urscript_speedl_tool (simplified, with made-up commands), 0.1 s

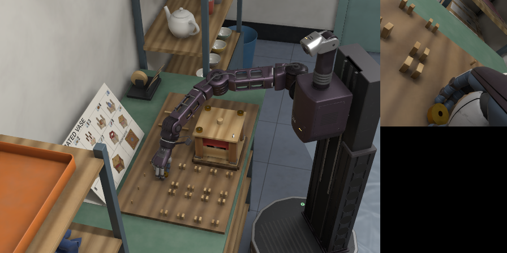R -158 1438 1323, 0 100 0, -51 0 -86, 25, tips 12 21 105, 20 58 106, 5 58 105, -8 34 55, -18 33 50. Base. Camera 1468, -3 67 74, 100 4 0

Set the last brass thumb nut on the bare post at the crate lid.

speedl(in_tool([0.000, 0.000, 0.000, 0.00, 0.00, 0.00]), a=5)
rq_move(195)
set_thumb([0.005, 0.035, -0.005])
set_index([-0.005, -0.021, -0.005])
set_middle([-0.002, -0.024, -0.005])
set_ring([0.000, 0.000, 0.000])
set_little([0.000, 0.000, 0.000])
set_base([0.000, 0.000, 0.00])
